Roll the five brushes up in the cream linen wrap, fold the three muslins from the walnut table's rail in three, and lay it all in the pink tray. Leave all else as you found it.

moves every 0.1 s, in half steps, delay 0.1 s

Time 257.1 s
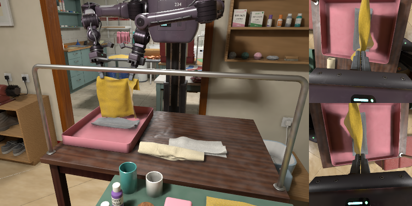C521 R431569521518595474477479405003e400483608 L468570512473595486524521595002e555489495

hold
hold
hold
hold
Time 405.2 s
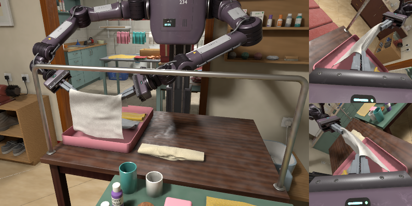C521 R412574470581545463442555439002e403492550 L461575458411546506478446581002e591509465

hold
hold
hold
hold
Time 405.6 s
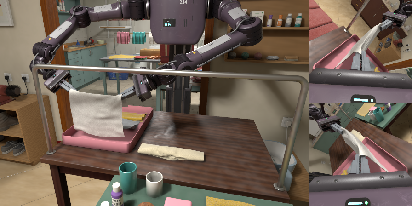C521 R412574470581545463442555439002e403492550 L461575458411546506478446581002e591509465

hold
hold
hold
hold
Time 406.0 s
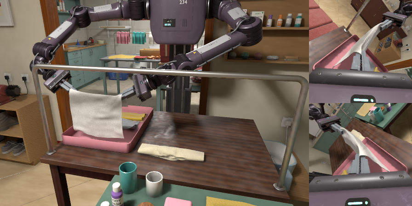C521 R412574470581545463442555439002e403492550 L461575458411546506478446581002e591509465

R525564593511504506500 L527564593507496488500e504530512
R545630675522508515500e493500598 L547632676513492477500e504564529
R541648667522510515500e499512564 L544650671513490477500e486580542
R529640616519510512500e505534508 L532638615512490481500e473574543
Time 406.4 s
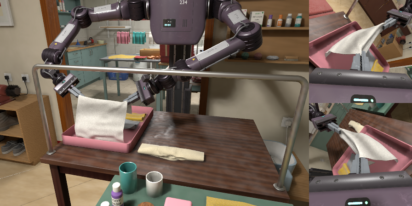C521 R416588488578553465438556446002e402492561 L466589476416553506470444577002e592516468

R516590555514506508500 L518590549509494488500
R505530510 L508530507
R501502498 L504502495
hold
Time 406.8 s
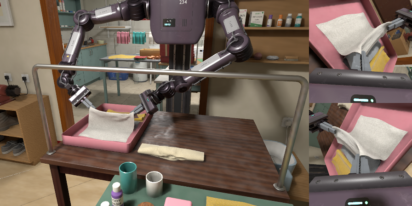C521 R420608504573560467432558454002e403497562 L470609491420560506462443572002e589527474

hold
hold
hold
hold
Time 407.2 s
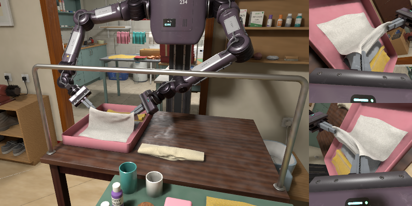C521 R420608504573560468432557454002e403497563 L470609491420560506462443572002e589527474

hold
hold
hold
hold
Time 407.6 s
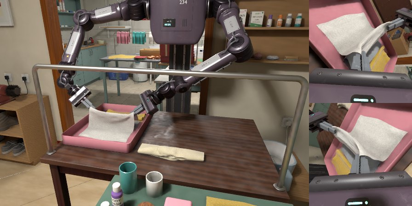C521 R420608504573560468432558454002e403497563 L470609491420560506462443572002e589527474

hold
hold
R502498505 L505496508
R503496510 L505494515
R502494511 L506494519
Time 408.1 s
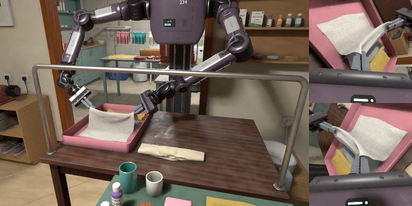C521 R420608504573560468432558454002e403497563 L470609492420560506462443572002e589527474

R502494511 L506494519
R504494512 L506494517
R503496510 L506494517
R502496507
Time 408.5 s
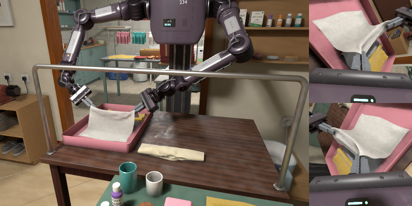C521 R421607506573560468432557454002e402496565 L471608495420560506462443572002e590527475

hold
hold
hold
hold
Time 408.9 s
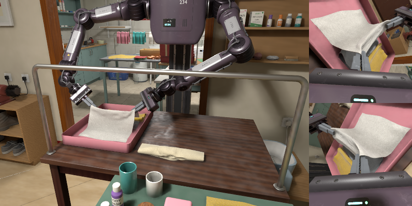C521 R421607507573560468432557454002e402496565 L471607496420560506462443572002e590528475

hold
hold
hold
hold
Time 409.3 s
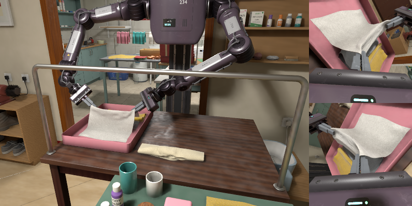C521 R421607507573560468432557454002e402496565 L471607496420560506462443572002e590528475

hold
R502498505 L505498508
R505498510 L507498515
R503498514500502500500 L507498520
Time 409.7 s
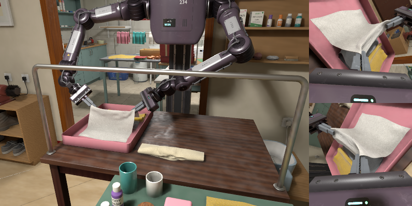C521 R421607507573560468432557454002e402495565 L471607497420560506462443572002e590528475

R503496514 L507498520e496498499
R504496512 L508498518
R504498512 L508498514
L505498508
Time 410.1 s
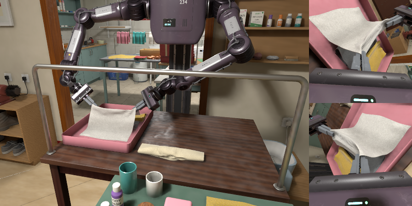C521 R421607510573560467432558454002e402495567 L472607501420560506462443572002e590528475

hold
hold
hold
hold
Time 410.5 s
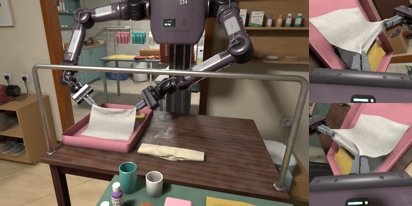C521 R422607511573560467432558454002e402494567 L472607502420560506462443572002e591528475

hold
hold
hold
hold
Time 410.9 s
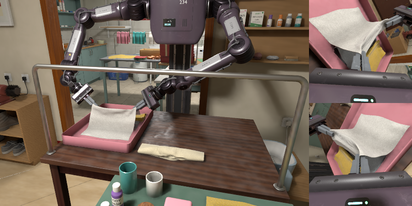C521 R422607511573560467432558454002e402494567 L472607502420560506462443572002e591528475

hold
hold
hold
hold
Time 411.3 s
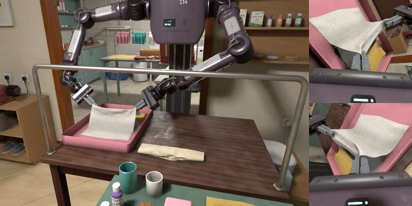C521 R422607511573560467432558454002e402494567 L472607502420560506462443572002e591528475

hold
R497500490503502503500 L502500490
R495502479506504502500 L498502478501498498500
R494504472508506501500 L493502467504496495500
R492506469510510502500 L491502460506494496500
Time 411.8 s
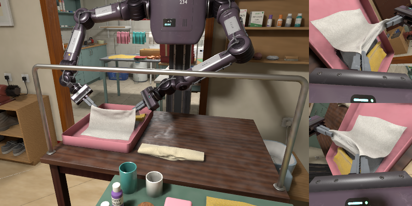C521 R421607508572561467431558457002e402495566 L471607499421561506461442572002e590528475

R494506472513512501500 L493502461508490495500
R496504477513514499500 L496502464511486493500e489496496
R496502477513516501500 L496502471513484494500e486496497
R496504481515516501500 L497504473513484494500e489500500
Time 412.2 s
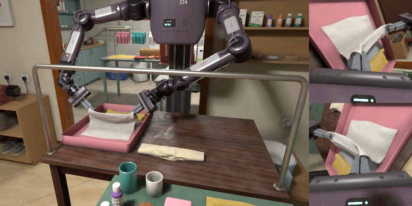C521 R419609501569564467428562470002e403497563 L469608490423564504452439563002e589527474

R496506483515516499500 L498506478514484492500
R496506483515518499500 L497506480514484492500
R497506484515518501500 L498506482513482494500
R497504486513518501500 L500506483513482494500
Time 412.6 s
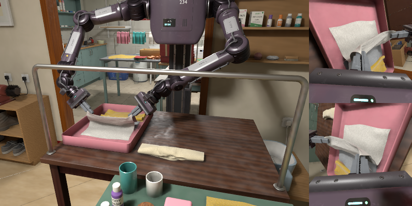C521 R418611497565568466425565487002e403498561 L467610485426567501442436550002e587528475

R498504489513518499500 L501508485513482494500
R496506488513518501500 L499508485513482494500
R497508486515516501500 L499508485514482492500
R497510486515518499500 L499510485512482492500
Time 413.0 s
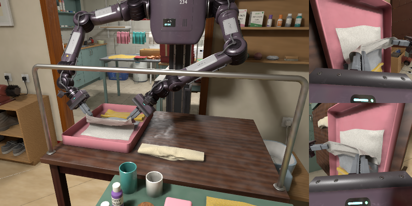C521 R417612493561571465425566503002e403499561 L466612481429570498434434535002e585530476

R495510485513518499500 L502512484511482493500
R494510487513518501500 L502512484511482493500
R495510490513520501500 L501512485511480493500
R495512490513520501500 L501514485511480493500e481504506
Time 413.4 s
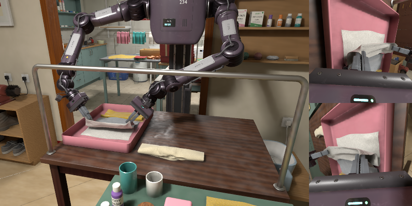C521 R417615489557574464427566520002e404501559 L465614477433574496427435519002e583532478

R494514487513518501500 L501516485511482493500
R492516486513518501500 L503516482511480493500
R492518486513520501500 L503520480512480492500
R492520486512520502500 L503522482511480493500
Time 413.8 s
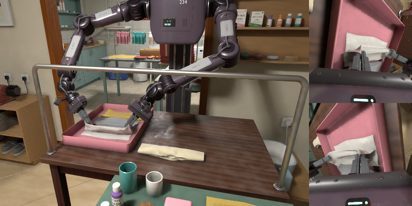C521 R416619486554576464432564535002e404503556 L464618474437577493422437502002e579533480

R492520488509518504500 L502522484508482495500
R493516491507514503500 L504520484505486493500
R493512495506512502500 L505514487504488495500
R494508498504508501500 L507510492503492497500
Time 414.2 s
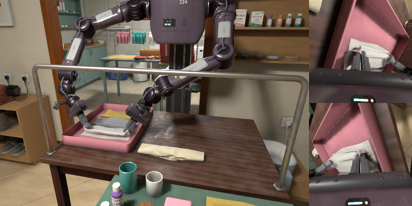C521 R416623483550579464437561547002e406507554 L463622470441580492421440489002e575535483

R493502502503504503500 L508506497501496496500
R495498502
hold
hold
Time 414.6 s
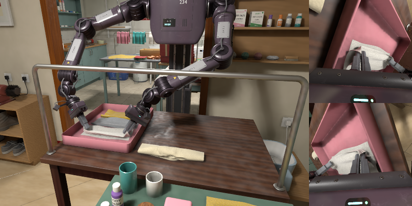C521 R415624482548580464438560550002e406508553 L463624470442581492420441486002e573536483

R498498506499500502500
R499500508499498502500 L506500500498502499500
R501500509499496502500 L506500502498504499500
R501498509501496503500 L506500502499504497500
R503498510501496503500 L506500502
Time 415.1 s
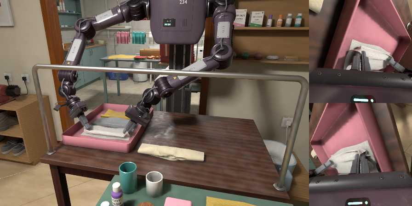C521 R416624483549579465436561548002e406508553 L463624470441581493420441488002e573536483

R503500510 L506500502498502499500
R502500507499498502500 L506500502498502499500
hold
R500498504
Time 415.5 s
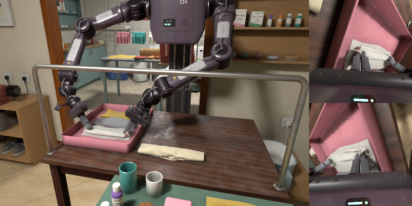C521 R417624484550580466435560546002e406508553 L463624471442581493420441489002e573536483

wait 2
R499498502
R498498499 L503498499
R498498495 L503498497
R497498492 L502498494
R497498490 L502498494
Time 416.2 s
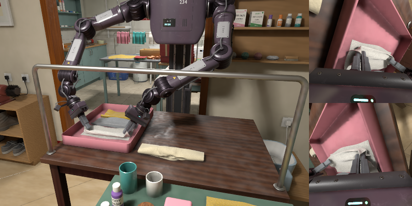C521 R416624483550580466435560546002e406508552 L463624470442581493420441489002e573536483

R497496490 L502498494500502500500
R497496490 L502498494
R498496489 L501498496
R497498490 L501498496
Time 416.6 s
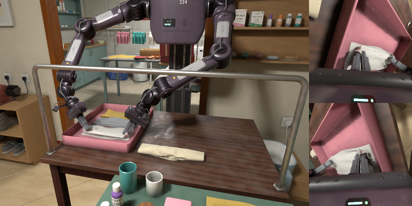C521 R416624480549580466435560547002e407509550 L462624469442581494420441490002e572535483

R497498492 L502498494
hold
R501496498
hold
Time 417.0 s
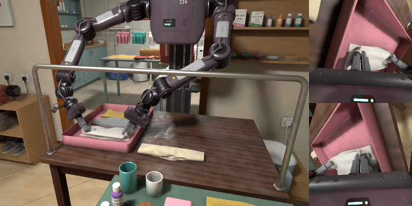C521 R415624478550580466435560546002e408509548 L462624468442581494420441490002e571535483

hold
hold
R501498503500496500500 L504498500500502500500
R501498503500492500500
R501498503500488500500 L504498501500504500500
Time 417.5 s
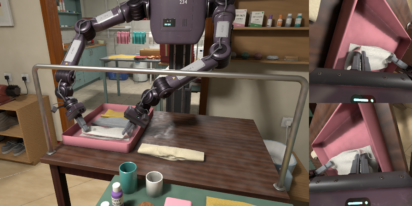C521 R415624478550580466435560546002e408509548 L462624468442581494420441490002e571535483

R501498503500486500500 L503498503500506500500
R501498503500484500500 L503498503500506500500
R501498503500482500500 L504498501498506499500e492490493
R501498503498480499500 L504498501499508502500
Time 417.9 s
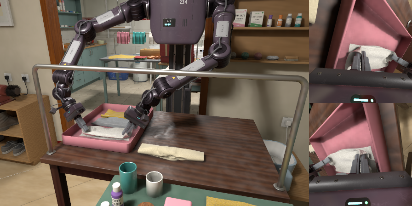C521 R415624478554579472431561538002e409510543 L462624468441581497419441493002e571534483

R501498503498482499500 L503498503499508502500
R502498505501482498500 L503498503500506500500
R502498505501482498500 L503496503500506500500
R503498503500484500500 L502498501500506500500
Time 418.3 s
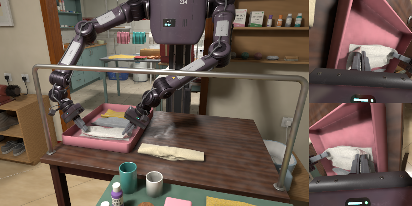C521 R415625478559578480427562528002e412512536 L462624468441581500419441498002e570533481

R503496503500486500500 L504498501500504500500
R503496503500490500500 L503498503499504502500
R503498503498494499500
hold
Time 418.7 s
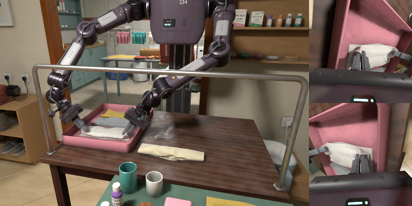C521 R414625479561578486425562520002e415512531 L462624468440580502420440501002e570533481

R503498503499498502500
hold
R504496501500500500500
Re502500494
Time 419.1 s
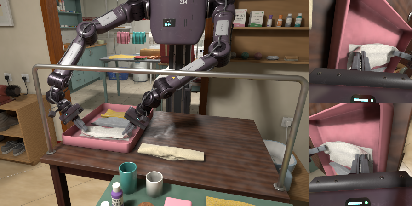C521 R414625479561578487424562518002e415513531 L462624468440580502420440501002e570533481

hold
hold
hold
R503498503500500500510 L502498501500500500506
R505498504500500500506 L501498503
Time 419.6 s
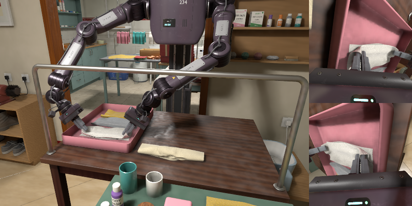C521 R415625478561578486424563518002e415512531 L462624468440580502420440501002e570533481

hold
L501498503
hold
hold
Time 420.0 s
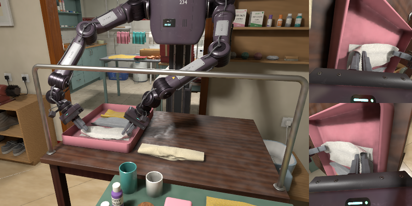C521 R415625479561578487424563518011e414512531 L462624468440580502420440501006e570533481

R504496501500500500507 L502498501500500500507
hold
hold
R506498502 L501496503
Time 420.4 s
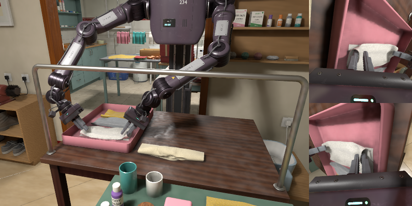C521 R415625479561578487424563518006e415512531 L462624468440580502420440501013e569533481

R504496501 L504496501
R499492504 L508492501
R492486505 L515490501
R487482506 L519484501
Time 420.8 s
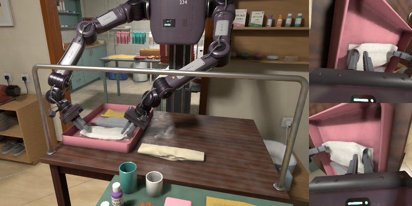C521 R415624479561578487424563518013e414512531 L462624468440580502420440501013e570533481

R485478505 L523482500
R483476506 L523478500
R485474507 L523476502
R485472507 L521474501
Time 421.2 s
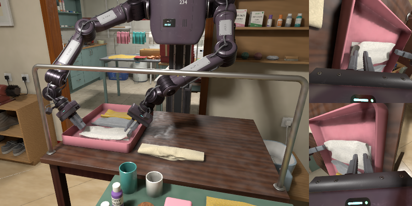C521 R411620479561578487424563518013e413509532 L467620468440580502420440501013e576532479

R487470506 L516472502e516484487
R490468505 L513468501
R492468505500500500503 L513468501500500500503
R494468504 L512468502
